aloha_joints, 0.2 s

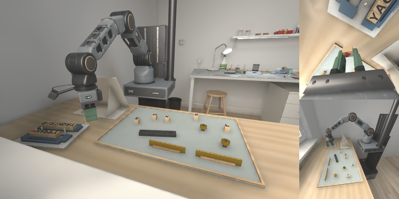R joints 0 50 75 0 55 43, 619 2 86, 0 0 -100, -68 -74 0, 23. Torso joints 458. Base. Camera 996 362 312, -89 -31 -33, -32 95 -1
[-0.002, 0.870, 1.308, 0.004, 0.963, 0.743, 0.24, 0.458, 0.000, 0.000, 0.000]

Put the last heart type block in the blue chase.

[0.067, 0.968, 1.128, 0.003, 1.044, 1.015, 0.00, 0.458, 0.000, 0.000, 0.000]
